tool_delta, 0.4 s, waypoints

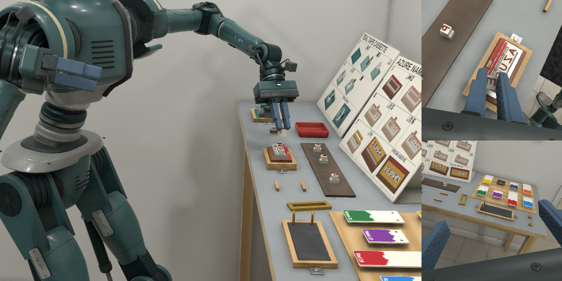R -204 239 1124, 96 24 15, 23 -39 -89, 110. L 203 463 1651, 19 80 -57, -95 0 -31, 13. Base. Camera 554, 1 29 96, 100 -3 0

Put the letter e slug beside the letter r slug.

R500500500 L494509504479502527496 B500500500
